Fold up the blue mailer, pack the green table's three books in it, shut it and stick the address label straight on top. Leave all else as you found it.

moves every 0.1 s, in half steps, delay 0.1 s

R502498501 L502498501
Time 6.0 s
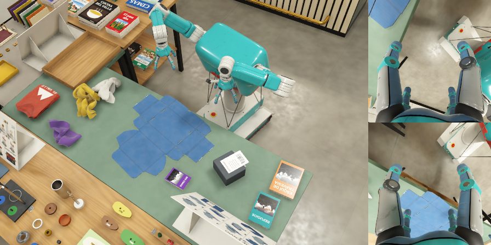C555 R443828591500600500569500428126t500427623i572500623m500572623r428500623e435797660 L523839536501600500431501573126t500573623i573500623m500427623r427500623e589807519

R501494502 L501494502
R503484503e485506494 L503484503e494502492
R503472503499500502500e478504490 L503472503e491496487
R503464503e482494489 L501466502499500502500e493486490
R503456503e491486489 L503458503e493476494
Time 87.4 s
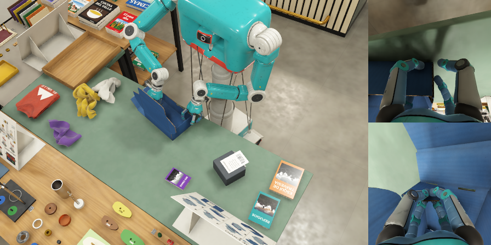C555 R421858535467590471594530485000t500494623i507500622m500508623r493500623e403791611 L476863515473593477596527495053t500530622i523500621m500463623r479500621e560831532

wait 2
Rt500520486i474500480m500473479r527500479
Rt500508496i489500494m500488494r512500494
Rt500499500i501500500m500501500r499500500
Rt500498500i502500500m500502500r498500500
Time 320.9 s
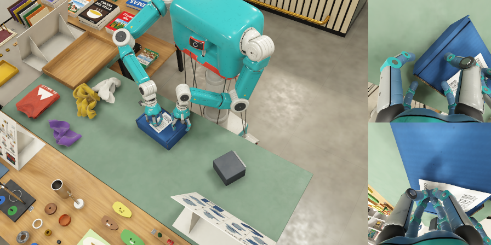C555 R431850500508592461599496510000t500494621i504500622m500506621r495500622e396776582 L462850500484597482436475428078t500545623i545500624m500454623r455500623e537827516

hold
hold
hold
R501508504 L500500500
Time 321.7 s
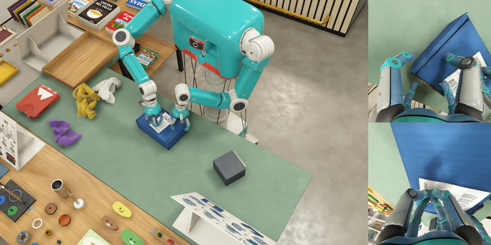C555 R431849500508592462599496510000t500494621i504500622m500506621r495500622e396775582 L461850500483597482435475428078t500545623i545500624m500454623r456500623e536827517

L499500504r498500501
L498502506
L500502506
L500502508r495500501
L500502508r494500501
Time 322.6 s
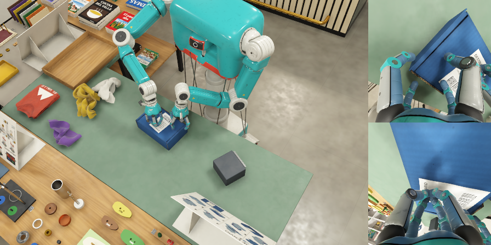C555 R431849500508592462599496510000t500494621i504500622m500506621r495500622e396775582 L460850502483597482436475428078t500545623i545500624m500454623r457500623e535827518

hold
hold
L504478495
R501502504504500501500 L511456484500498500500
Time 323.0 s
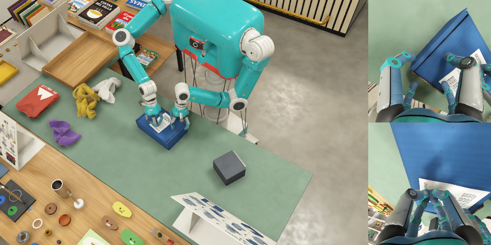C555 R431849500508592462599496510000t500494621i504500622m500506621r495500622e396775582 L461850502483597482436475428078t500545623i545500624m500454623r454500623e535827518

R506492508511502505500 L521452460503494503500r501500500
R515482513518504509500 L530458436507490506500t500499500m500501500r504500500
R526486518512504508500 L537462421507486510500e513500475
R528500525505502504500 L538464417507486510500i499500500m500502500r505500500e521496460
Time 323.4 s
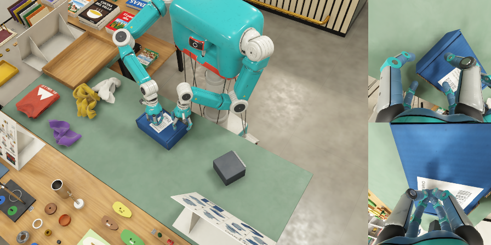C555 R433848501504595468600498509000t500494621i504500622m500506621r495500622e398773579 L464841493481597484439476424077t500545623i545500624m500454623r451500623e536826513

R521514522 L537466419507486510500t500496499i494500499m500506500r505500500e529490440
R511520511 L538464417507484510500t500499500i499500500m500502500r503500500e530488436
R507514504 L538466415507484510500t500496500i495500500m500505500r505500500e528488444
R505508505 L534468422507486510500t500501500i502500500m500499500r501500500e533482443
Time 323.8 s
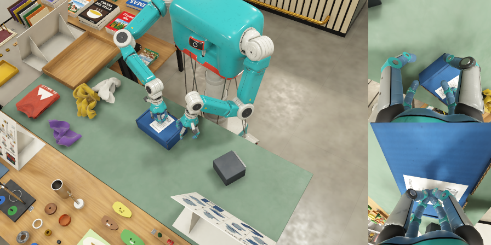C555 R437850505502595470600500508000t500494621i504500622m500506621r495500622e398774579 L473834475475596487450476417071t500543623i542500623m500458623r456500623e541825502

R511494511 L522480452504492507500e526486459
R520480518 Lr499500500
R525482523t500519487i472500477m500473479r528500477 L501496502i501500500
R529498529500500500500t500520486i471500475m500472477r529500475 Lm500499500r499500500
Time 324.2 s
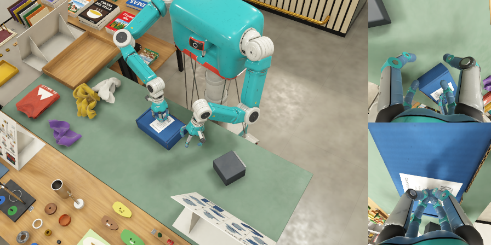C555 R439848507502596471600500508000t500494621i504500622m500506621r495500622e398774579 L477830464471595489457477413072t500543623i543500623m500458623r458500623e546822493

R523516523t500521484i470500473m500470475r531500473e504508499
R513520512
R505512505
R503506503t500521485i470500474m500471476r530500474
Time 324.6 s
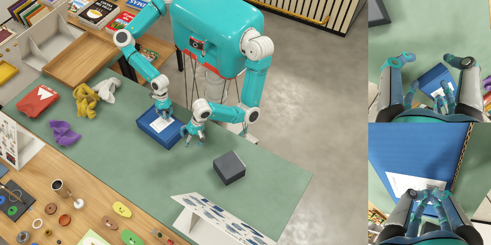C555 R443850511502596470600500507000t500494621i504500622m500506621r495500622e398774579 L477830464471595489457476413073t500543623i543500623m500457623r457500623e546822494

R503496503506500500500t500515490i477500482m500477483r523500482
R502484501513500499500t500502497i495500495m500494495r506500495
R499476496516502500500t500491501i511500501m500508501r490500501
R497478495518502501500t500492501i510500501m500507501r491500501
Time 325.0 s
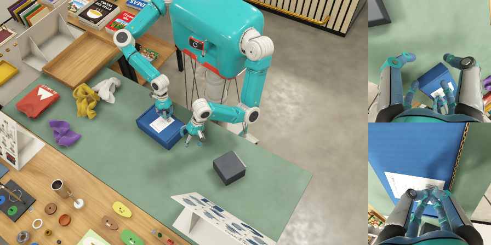C555 R444849512502597475600500508000t500493622i505500622m500507622r495500622e398773578 L477830464471595489457476413073t500543623i543500623m500457623r457500623e546822494

R497486495520502502500t500487502i515500502m500513502r486500502
R496490493520502502500t500494501i508500501m500507501r492500501
R496492493522502502500t500490501i511500501m500511501r488500501
R498494493522500502500t500494500r492500500
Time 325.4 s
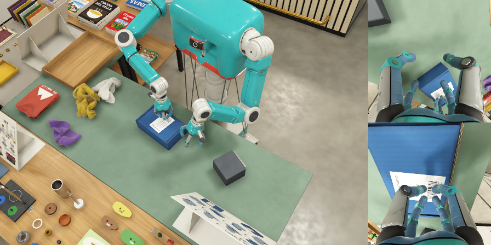C555 R443846511501599489600500506023t500481623i517500623m500517623r483500623e402770573 L477830464471595489457476413073t500543623i543500623m500457623r457500623e546822494

R499496496514500502500
Ri503500500
R499498502500500500500i501500500m500501500r499500500
hold
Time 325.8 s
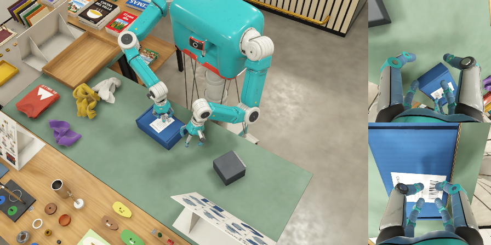C555 R442846510500600500600500505035t500476623i524500624m500524623r476500623e406770569 L477830464471595489457476413073t500543623i543500623m500457623r457500623e546822494

Rt500501500
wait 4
L503496503
hold
hold
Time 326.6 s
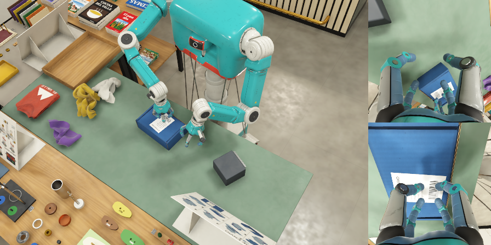C555 R442846510500600500600500506035t500477623i524500624m500524623r476500623e406770569 L477830465471595489457476413073t500543623i543500623m500457623r457500623e546822494

hold
R502508501
R502520501
R499524502
